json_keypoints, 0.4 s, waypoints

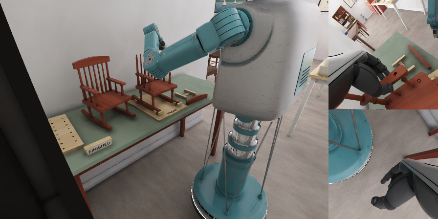R 36 -299 458, -66 -6 -75, 74 7 -67, 24, tips 15 19 124, 16 74 126, 6 43 74. L 514 69 974, 1 -1 -100, -5 100 -1, 18, tips 15 -28 124, 24 -61 125, 6 -62 125. Base. Camera -255 811 1260, 64 -60 -49, -68 -73 0
{"right": {"points": [115.3, -291.7, 547.3, 19.2, -300.2, 472.5, 52.2, -297.3, 443.0], "thumb": [15.2, 19.4, 124.2], "index": [15.6, 74.1, 125.7], "middle": [6.3, 43.5, 74.5]}, "left": {"points": [513.4, 70.9, 1093.9, 513.3, 88.7, 973.6, 515.0, 50.3, 974.1], "thumb": [14.9, -28.4, 124.4], "index": [23.8, -61.3, 125.4], "middle": [5.8, -62.4, 125.0]}, "base": [0.0, 0.0, 0.000]}

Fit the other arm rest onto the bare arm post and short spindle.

{"right": {"points": [115.2, -291.8, 547.3, 19.1, -300.3, 472.6, 52.2, -297.3, 442.9], "thumb": [15.0, 19.0, 125.0], "index": [15.5, 74.3, 125.7], "middle": [6.3, 43.5, 75.0]}, "left": {"points": [513.2, 70.8, 1076.9, 513.6, 81.4, 956.7, 514.7, 57.5, 957.0], "thumb": [17.0, -50.6, 116.8], "index": [22.0, -50.7, 121.7], "middle": [5.4, -53.1, 121.2]}, "base": [0.1, 0.1, 0.000]}
